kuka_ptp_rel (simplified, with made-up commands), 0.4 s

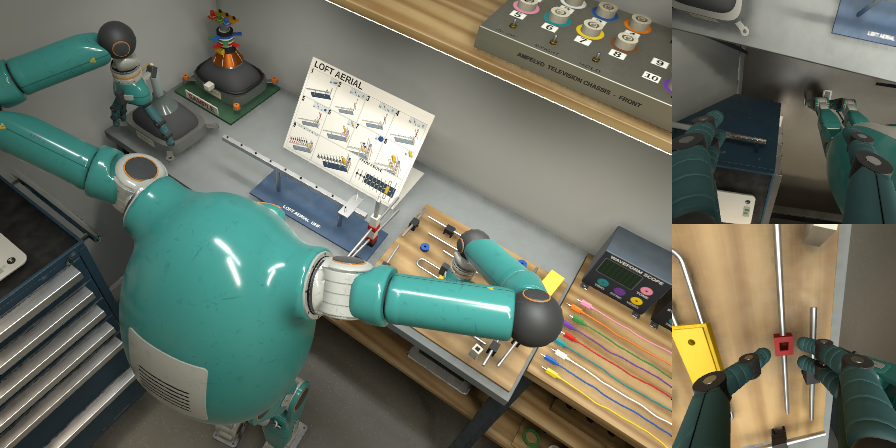R joints 61 104 -75 124 94 -64 -135, 294 -415 51, -12 3 -99, -98 18 12, 28, tips 0 -23 146, 12 22 147, -12 22 146. L joints 93 130 -51 135 -50 100 -55, 215 377 334, 0 0 -100, 0 -100 0, 126, tips 0 75 145, 12 -74 147, -12 -74 147. Torso joints 466. Base. Camera -432 -409 1186, 57 24 -78, 46 -89 6

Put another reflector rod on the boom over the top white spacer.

R: PTP_REL {A1 -1.85, A2 -2.05, A3 -0.98, A4 -1.17, A5 -2.32, A6 1.99, A7 1.03}
R: GRIP(28.4)
